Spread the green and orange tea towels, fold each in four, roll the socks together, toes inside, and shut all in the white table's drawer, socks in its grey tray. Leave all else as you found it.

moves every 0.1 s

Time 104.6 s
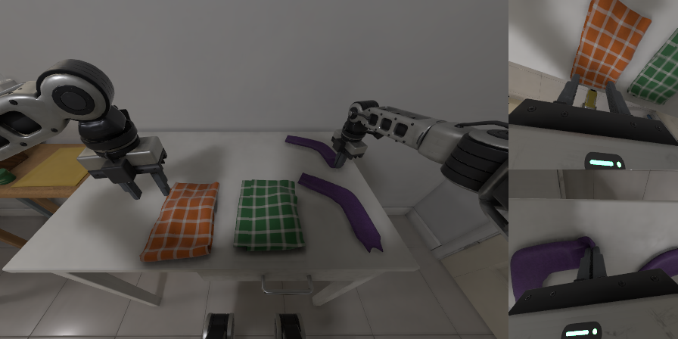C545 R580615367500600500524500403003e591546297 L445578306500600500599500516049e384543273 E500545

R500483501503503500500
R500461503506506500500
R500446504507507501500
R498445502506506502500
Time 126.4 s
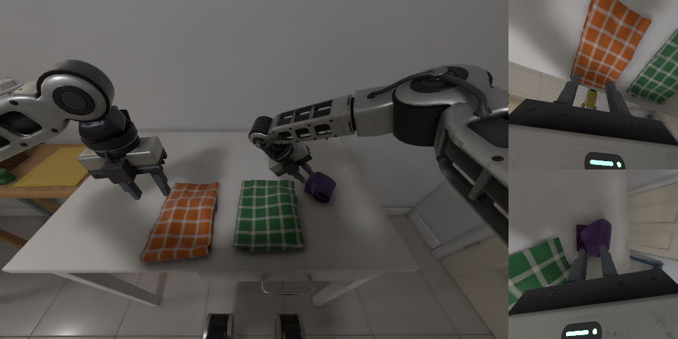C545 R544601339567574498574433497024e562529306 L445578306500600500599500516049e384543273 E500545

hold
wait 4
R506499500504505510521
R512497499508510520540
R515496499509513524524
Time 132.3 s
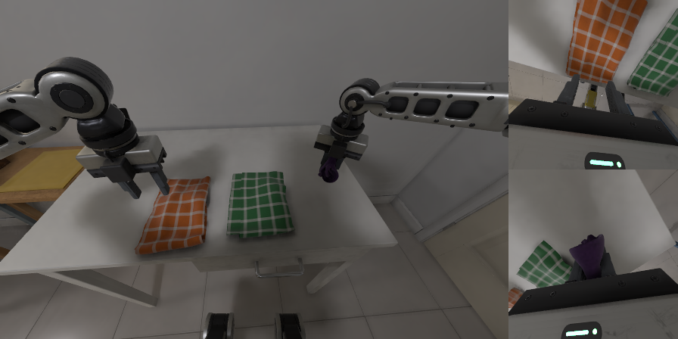C545 R555593338500600500588500453021e605525289 L445578306500600500599500516049e384543273 E500545

B491500490
B492500491
B493500492
B494500493
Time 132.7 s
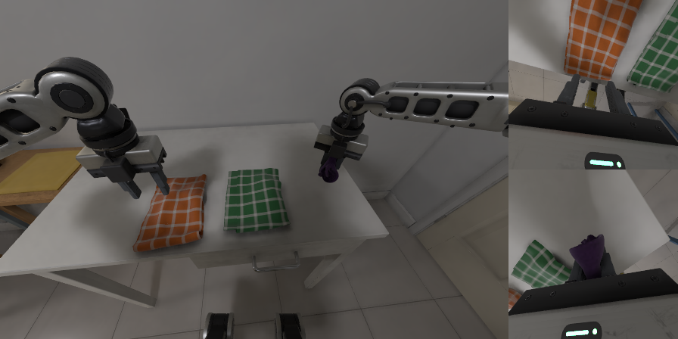C545 R555593338500600500588500453021e605525288 L445578306500600500599500516049e384543273 E500545

B496500495
B497500497
hold
B499500499
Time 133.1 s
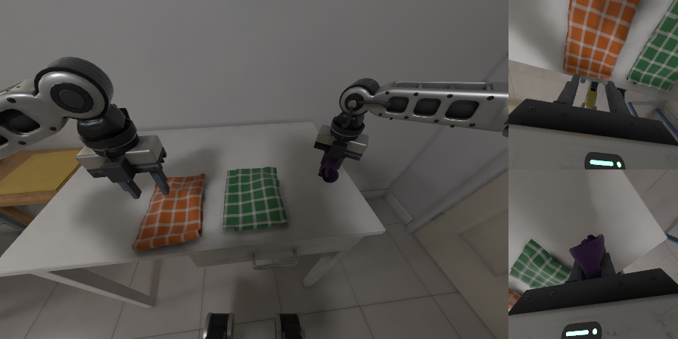C545 R555593338500600500588500453021e605525288 L445578306500600500599500516049e384543273 E500545

B498500498
B497500496
B495500494
B493500493
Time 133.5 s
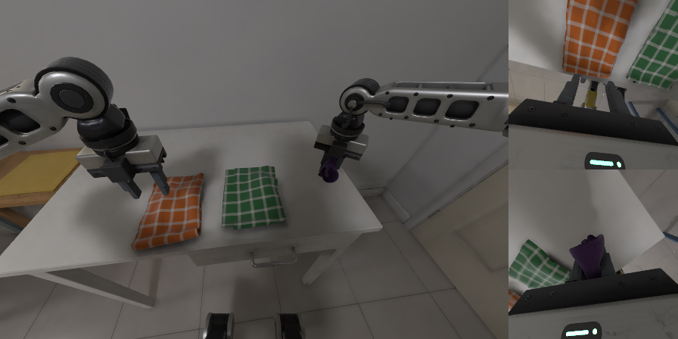C545 R555593338500600500588500453021e605525288 L445578306500600500599500516049e384543273 E500545

B492501491
B491501490
B491500489
B490500489
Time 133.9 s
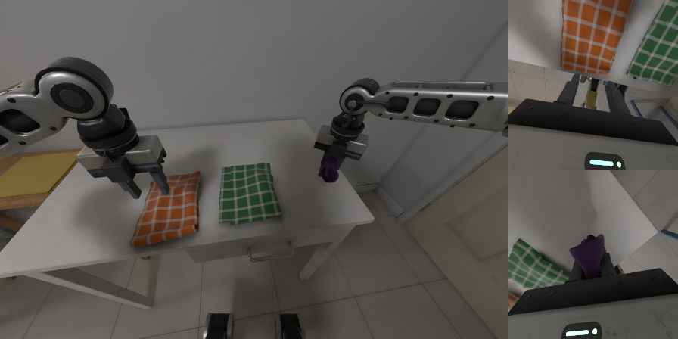C545 R555593338500600500588500453021e605525289 L445578306500600500599500516049e384543273 E500545

B490500489
B490500489
B490500489
B490500489
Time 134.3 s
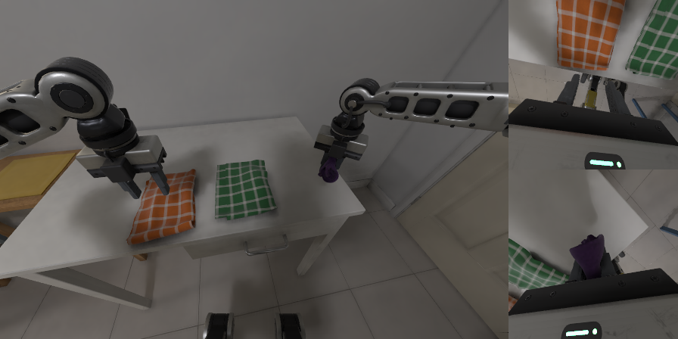C545 R555593338500600500588500453021e605525289 L445578306500600500599500516049e384543273 E500545

B491500490
B492500491
B493500493
B495500494
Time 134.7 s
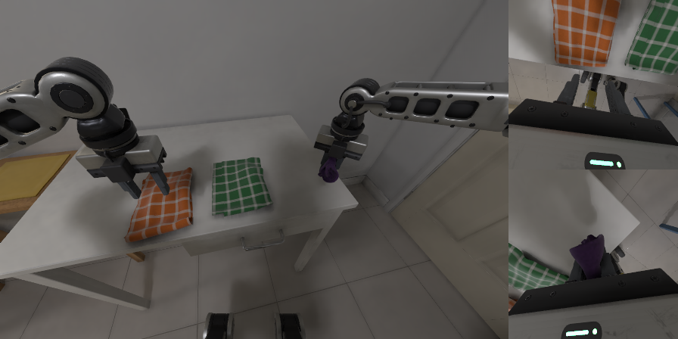C545 R555593338500600500588500453021e605525288 L445578306500600500599500516049e384543273 E500545

B496500496
B498500497
hold
B499500499
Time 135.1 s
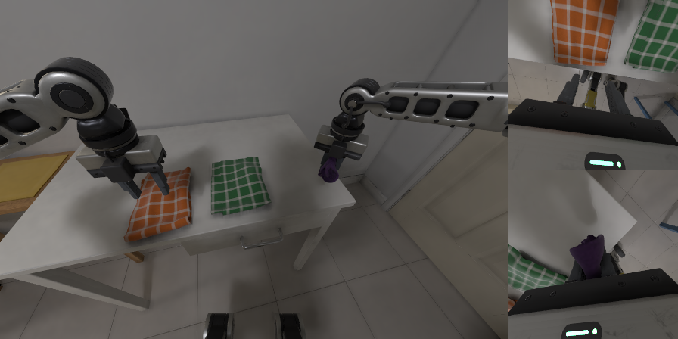C545 R555593338500600500588500453021e605525288 L445578306500600500599500516049e384543273 E500545

B497500498
B496500496
B495500494
B493500492
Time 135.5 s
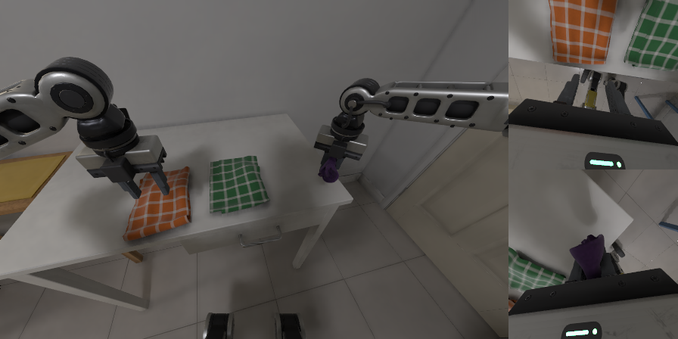C545 R555593338500600500588500453021e605525288 L445578306500600500599500516049e384543273 E500545

B492500491
B491500490
B491500490
B490500489
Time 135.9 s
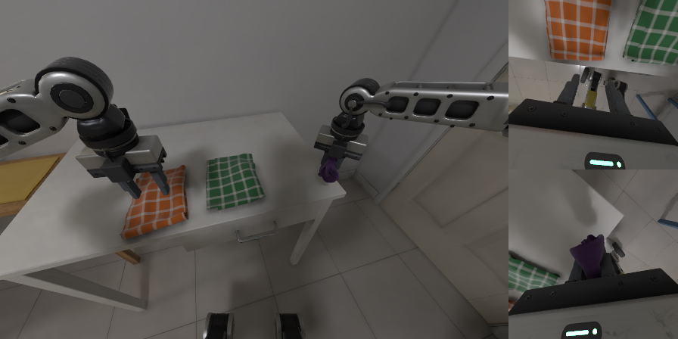C545 R555593338500600500588500453021e605525288 L445578306500600500599500516049e384543273 E500545

B490500489
B490500489
B490500489
B490500489
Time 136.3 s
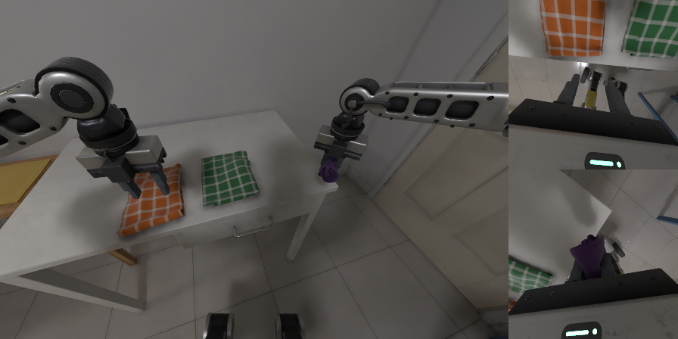C545 R555593338500600500588500453021e605525289 L445578306500600500599500516049e384543273 E500545

B491500490
B493500492
B494501493
B495501494
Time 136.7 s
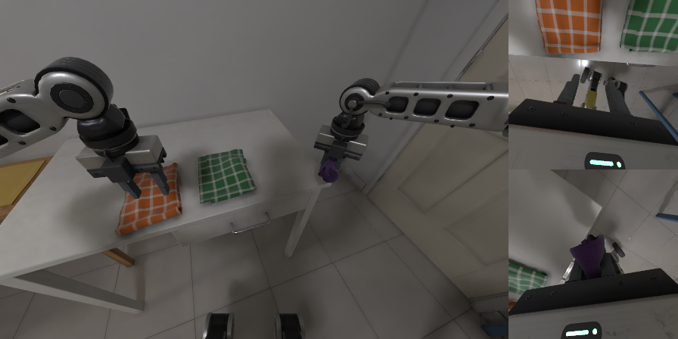C545 R555593338500600500588500453021e605525288 L445578306500600500599500516049e384543273 E500545

B496500496
B498499498
B499500498
B497500497
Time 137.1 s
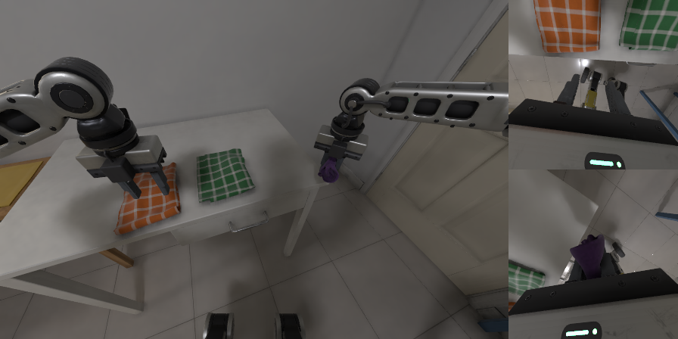C545 R555593338500600500588500453021e605525288 L445578306500600500599500516049e384543273 E500545

B496500496
hold
B499500500
B498500502
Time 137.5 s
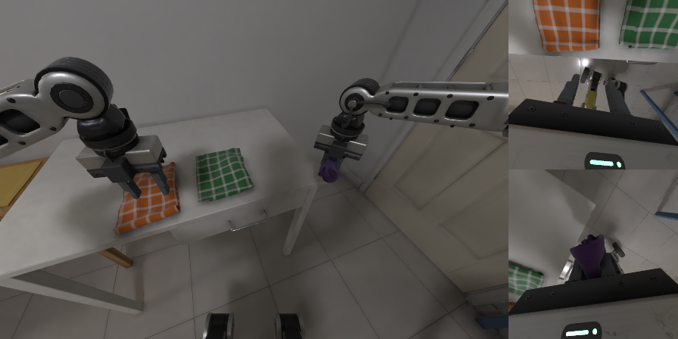C545 R555593338500600500588500453021e606525287 L445578306500600500599500516049e384543273 E500545

B497500503
B495500505
B494500506
B493500507
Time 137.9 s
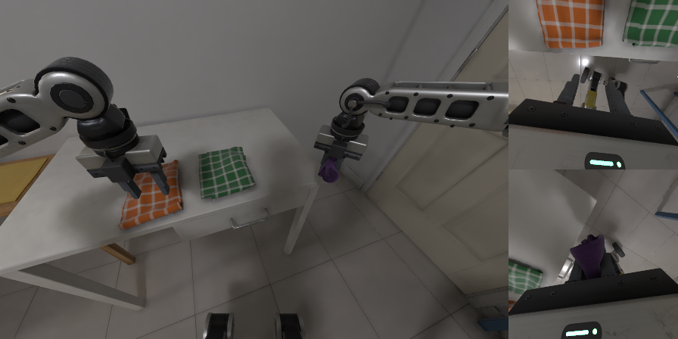C545 R555593338500600500588500453021e606525288 L445578306500600500599500516049e384543274 E500545

B493500509
B492500510
B491500510
B490500510
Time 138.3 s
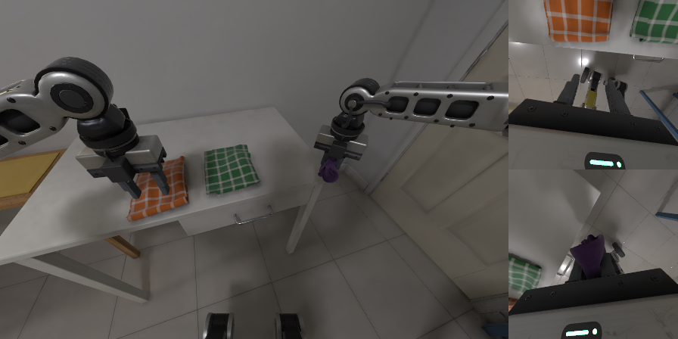C545 R555593338500600500588500453021e606525288 L445578306500600500599500516049e385543274 E500545

B490500511
B490500512
B489500512
B489500512
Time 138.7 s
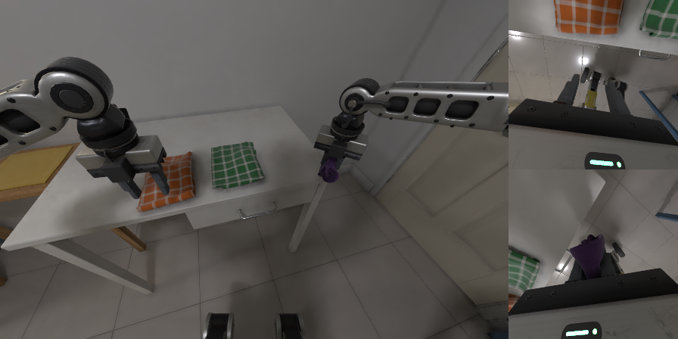C545 R555593338500600500588500453021e606525288 L445578306500600500599500516049e385543274 E500545

B490500511
B490500511
B491500510
B491500510
